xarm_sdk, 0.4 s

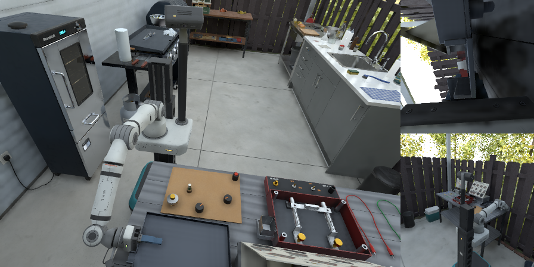R 760 211 919, -5 99 -13, 1 -13 -99, 21. Base. Camera 1093 345 1726, -78 -4 -63, -11 99 7
arm.set_servo_cartesian([759.7, 210.6, 918.7, -97.5, 0.1, 3.0])
arm.set_gripper_position(161)
base.move(0.0, 0.0, 0.0)

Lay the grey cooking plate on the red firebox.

arm.set_servo_cartesian([758.1, 209.8, 930.9, -92.3, 0.0, 3.0])
arm.set_gripper_position(0)
